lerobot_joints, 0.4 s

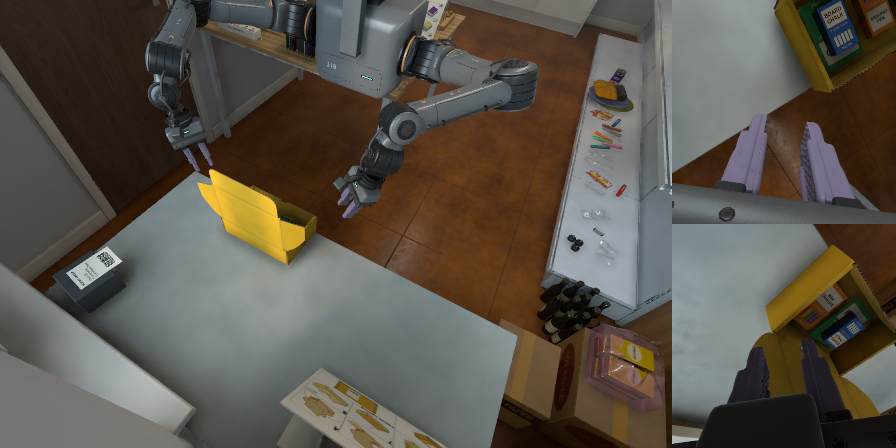R joints 109 35 -111 75 -67 31 -101, 606 -200 987, 4 35 -94, -84 52 16, 30. L joints 120 49 -121 100 -60 25 -74, 534 237 994, 10 -32 -94, -64 -74 18, 30. Torso joints 347. Base. Camera 1099 476 1705, -56 -26 -79, -49 87 6
{"right_j1.pos": 108.7, "right_j2.pos": 34.8, "right_j3.pos": -111.1, "right_j4.pos": 75.4, "right_j5.pos": -67.2, "right_j6.pos": 31.0, "right_j7.pos": -101.0, "right_grip.pos": 32, "left_j1.pos": 120.4, "left_j2.pos": 49.0, "left_j3.pos": -120.6, "left_j4.pos": 100.4, "left_j5.pos": -60.0, "left_j6.pos": 24.9, "left_j7.pos": -74.2, "left_grip.pos": 32, "t1.pos": 346.8, "forward.pos": 0.0, "left.pos": 0.0, "turn_left.pos": 0.0}

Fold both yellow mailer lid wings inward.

{"right_j1.pos": 110.9, "right_j2.pos": 16.6, "right_j3.pos": -125.0, "right_j4.pos": 52.4, "right_j5.pos": -65.9, "right_j6.pos": 48.5, "right_j7.pos": -133.2, "right_grip.pos": 32, "left_j1.pos": 118.6, "left_j2.pos": 32.8, "left_j3.pos": -122.7, "left_j4.pos": 84.0, "left_j5.pos": -56.6, "left_j6.pos": 30.8, "left_j7.pos": -88.0, "left_grip.pos": 32, "t1.pos": 346.3, "forward.pos": -0.1, "left.pos": 0.0, "turn_left.pos": 0.0}
